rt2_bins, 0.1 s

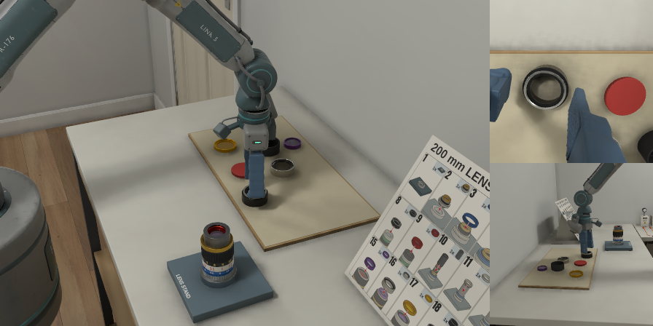R 609 -58 54, 1 5 -100, 31 95 5, 66. Base. Camera 172 -1038 757, 33 78 -53, 92 -40 0

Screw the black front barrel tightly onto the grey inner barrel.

0 128 128 126 128 128 128 69 128 128 128
